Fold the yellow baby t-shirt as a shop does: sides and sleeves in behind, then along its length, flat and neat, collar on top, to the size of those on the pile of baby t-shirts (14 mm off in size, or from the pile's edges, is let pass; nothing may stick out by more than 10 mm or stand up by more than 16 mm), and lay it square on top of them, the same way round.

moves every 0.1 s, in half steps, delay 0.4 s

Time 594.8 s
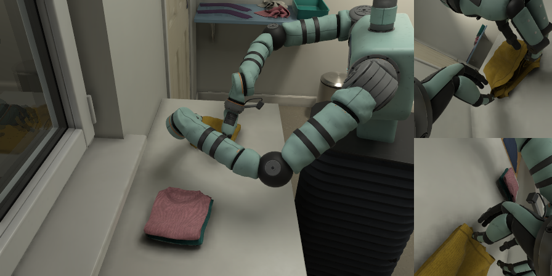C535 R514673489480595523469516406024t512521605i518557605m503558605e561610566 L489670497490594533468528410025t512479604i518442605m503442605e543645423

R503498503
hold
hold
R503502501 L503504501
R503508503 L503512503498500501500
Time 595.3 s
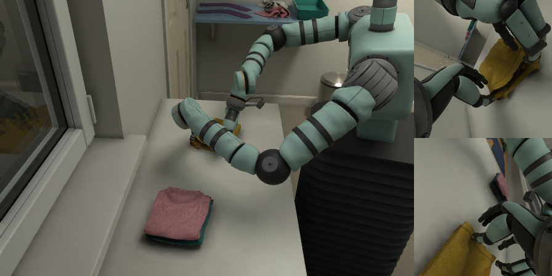C535 R514673491476597511468503405028t512519604i518559605m503560605e562614572 L491671499486596523467517407028t512481604i518441606m503441605e542644423

R503510503 L503516503
R503510501 L503514501
R503510501 L503514501
R503510501 L503512501
R503508501 L503510501
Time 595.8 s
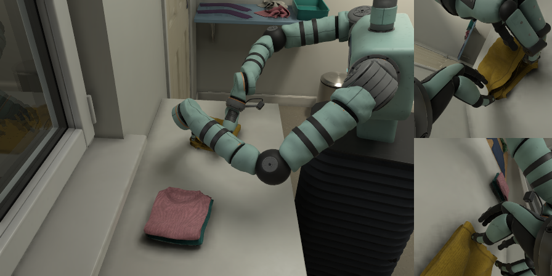C535 R514675491476597511468503405028t512519604i518559605m503560605e563615572 L491673499486596522467516407028t512481604i518441606m503441605e543645424

R503506501 L503506501
L503502501
Rt500502500i500498500m500498500 Lt500498500i500502500m500502500
R503498503t501505499 L503498503502500499500t501495499i500504499
R504498505t500503500 L503498503504500498500t500498500i500503500
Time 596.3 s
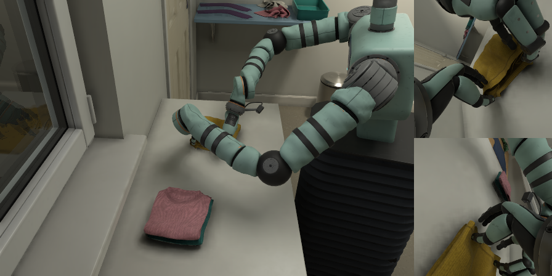C535 R514678491477597511468503405028t512519604i518559605m503560605e563617571 L491677499486596522467516407028t512481604i518441606m503441605e544646425

R504498505t500503500i500499500 L504496505506500498500t500498500i500502500
R504496505t501507498i500495499m500497499 L504496505506500498500t500494499i500504499m500502499
R505496507t500502500i500496500m500496500 L504496505506500499500t500497500i500502500m500504500
R505496507502500499500t500503500m500498500 L504496505506500499500i500502500m500501500
Rt500498501i500500501 L504496505506500498500t501494499i500505499m500502500
